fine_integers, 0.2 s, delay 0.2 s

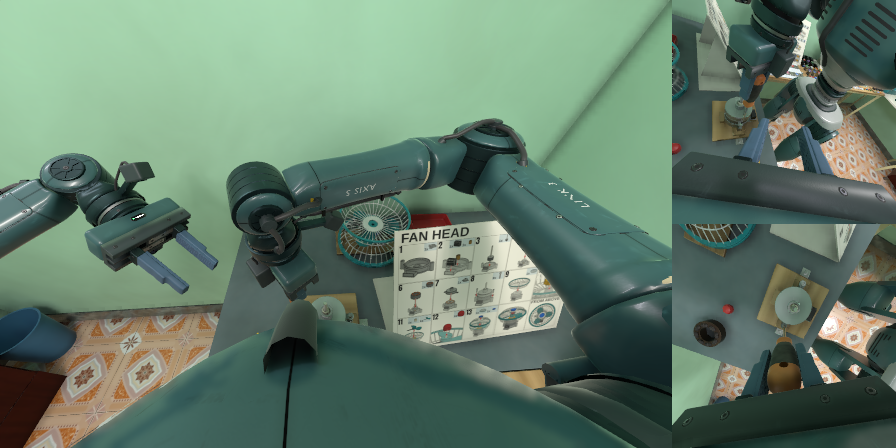R 299 38 1005, 1 -3 -100, -84 -54 0, 33. L 308 175 1072, -55 -69 -48, -83 50 24, 42. Base. Head -8 48. Camera 107 -11 1372, 66 -9 -74, -14 -99 0
29912,3787,100518,27382,-15044,332,3281,30815,17464,107238,11572,-17384,3758,4214,0,0,0,-1413,8362

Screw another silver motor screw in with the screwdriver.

29924,3970,100615,31349,-665,443,40,30818,17477,107229,11576,-17379,3764,4214,-10,4,-1,-1410,8359
